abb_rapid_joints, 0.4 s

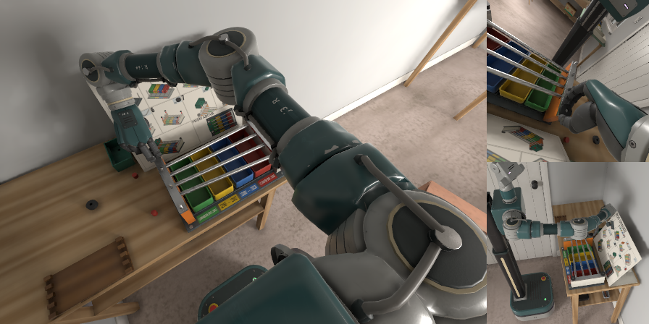R joints 86 9 -104 52 -57 101 49, 538 -6 133, 0 0 -100, -99 12 0, 21, tips 17 29 124, 24 64 125, 7 66 125, -10 43 56, -22 42 51. Torso joints 707. Base. Head -32 59. Camera 113 -40 633, 44 -27 -86, -53 -85 0
MoveAbsJ [86.5,8.9,-103.6,52.3,-56.5,101.1,49.4], vmax, fine, tool0;
g_MoveTo 21.1;
Set_thumb [16.6,29.3,124.2];
Set_index [23.9,64.4,124.9];
Set_middle [6.6,66.4,125.4];
Set_ring [-10.1,43.2,55.8];
Set_little [-22.0,41.8,51.0];
Set_torso [707.2];
Set_base [0.0,0.0,0.0];
Set_head [-32.0,58.6];

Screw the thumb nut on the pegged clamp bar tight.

MoveAbsJ [88.8,1.9,-108.7,54.3,-70.4,109.4,15.9], vmax, fine, tool0;
g_MoveTo 28.4;
Set_thumb [17.5,24.0,124.4];
Set_index [24.5,69.7,125.0];
Set_middle [6.9,71.0,125.5];
Set_ring [-10.2,43.4,55.5];
Set_little [-21.7,41.8,51.1];
